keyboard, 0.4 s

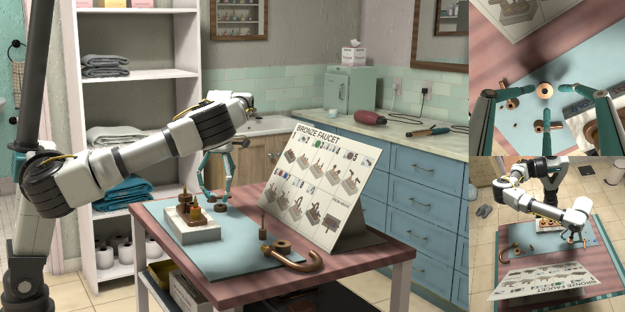R -48 522 1555, -1 100 -1, -58 -1 -82, 54, tips 0 -34 199, 29 17 199, -29 17 199. Base. Camera 581, 0 25 97, 100 1 0

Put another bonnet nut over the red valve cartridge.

> f8
